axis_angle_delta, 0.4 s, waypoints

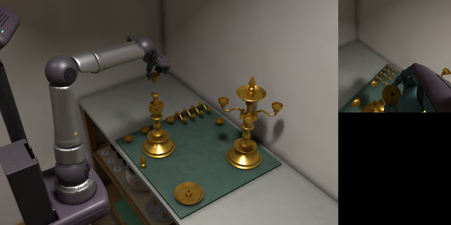R 542 242 424, -7 29 -96, 97 23 0, 26, tips 15 18 124, 15 72 125, 6 45 63, -10 43 56, -22 41 51. Base. Camera -157 -1001 1258, 42 69 -59, 84 -54 -3

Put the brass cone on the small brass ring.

position: 0.0 0.0 -3.3; gripper: 1.1; thumb: 0.1 1.4 -0.2; index: 0.2 -1.4 -0.3; middle: 0.0 -0.1 0.1; ring: 0.0 0.0 0.0; little: 0.1 -0.1 0.1
